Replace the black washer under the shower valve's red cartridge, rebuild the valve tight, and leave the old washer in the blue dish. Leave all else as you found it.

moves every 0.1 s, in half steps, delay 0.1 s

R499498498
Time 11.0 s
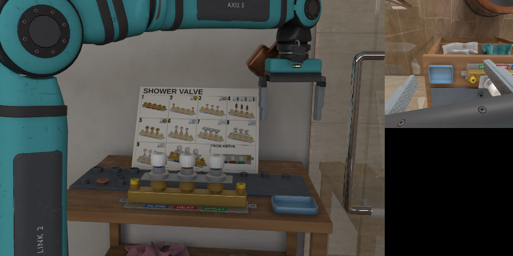C511 R553541493500600500401500487110

R489500502
R478502509500502500500
R453508523500512500500
R427512539500526500500
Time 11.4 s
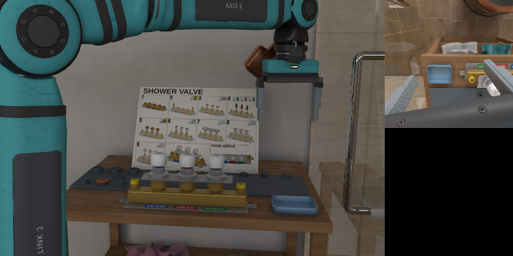C511 R551542494500600500401500488110

R411516549500544500500
R404518554502562499500
R404520554502574499500
R404520554503578501500
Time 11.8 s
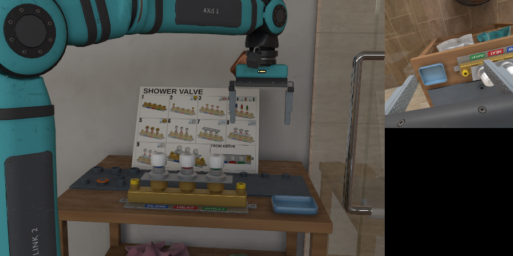C511 R536545503501600499402501517110

R404520554501580502500
R405520553501580502500
R405518553500582500500
R404518551502580499500
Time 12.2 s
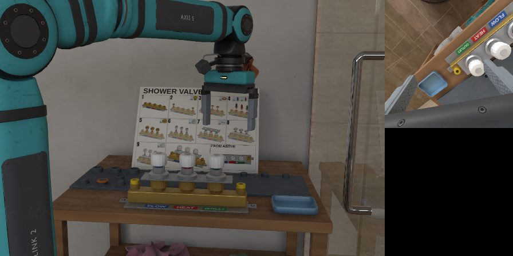C511 R519550513500600499422500562110

R404520554502580499500
R404518554501580502500
R404520554501582502500
R405520553501580502500
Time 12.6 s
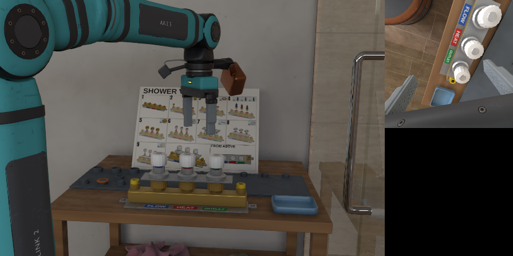C511 R502553522500600500462500592110

R404520554500572500500
R404518554500558500500
R416516546500540500500
R436512533501522502500
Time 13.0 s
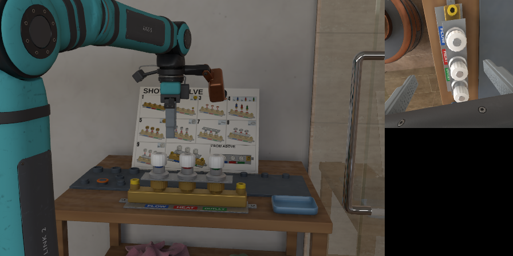C511 R485557532501600499503501600110

R462506519
R482502509
hold
R499498498500500500500
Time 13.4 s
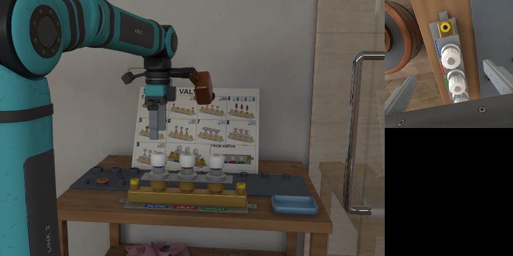C511 R478559536500600500510500600110

hold
R499498498500500500460
R499506498500500500460
R500520500502500499460
R501544502502502499477
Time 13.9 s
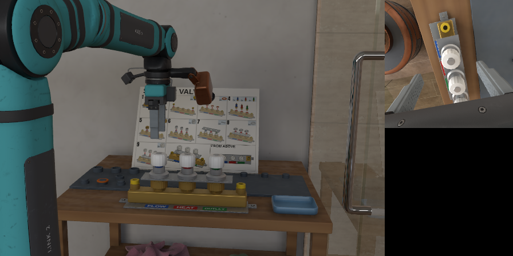C511 R478559536500600500510500600078

R502568503
R502576503
R500568500
R499548498
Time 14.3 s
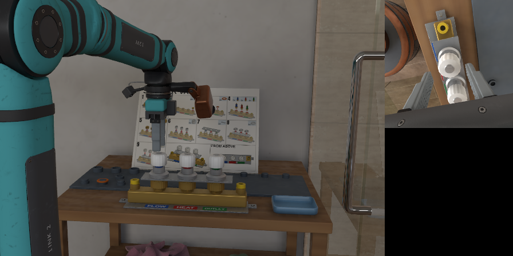C511 R478570537500600500511500599055

R499530498
R499516498
R499506498
hold
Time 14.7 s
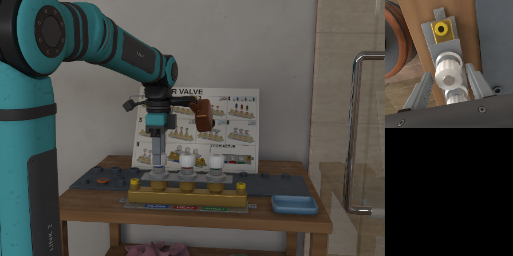C511 R478577537500600500511500599055

hold
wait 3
R498494497
hold
hold
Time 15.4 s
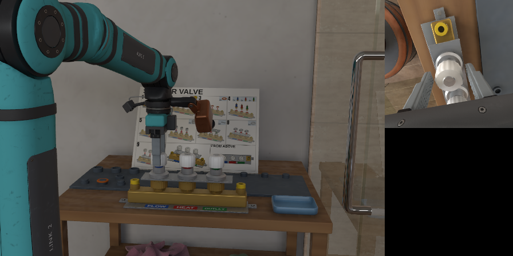C511 R478577537500600500511500599055

hold
R499498498500500500473
hold
hold
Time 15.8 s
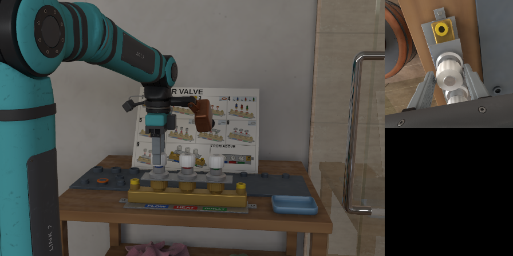C511 R478577537500600500511500599041

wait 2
R500494496
R500488496
R500474496
R500456496
R503450505
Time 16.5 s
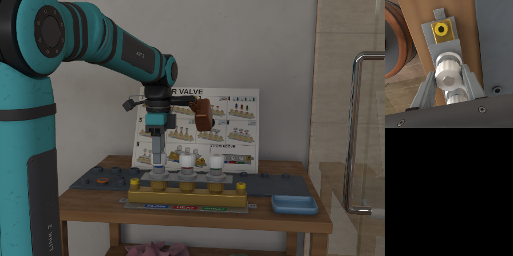C511 R478576537500600500511500599040

R509452518
R520472547
R533500574
R542530597
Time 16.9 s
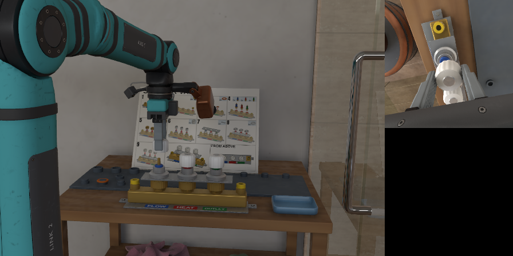C511 R480568540500600500511500599040

R546552603
R543570594
R535584577
R526594557
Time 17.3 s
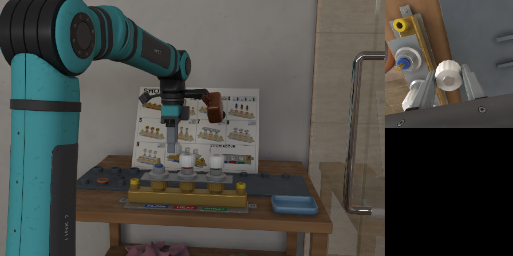C511 R487576558500600499511501599040

R517600539
R508590521
R502572511
R499548503
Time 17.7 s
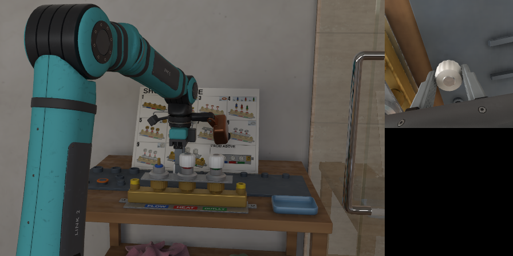C511 R491594567500600500511500599040

R499530498
R499516498
hold
hold
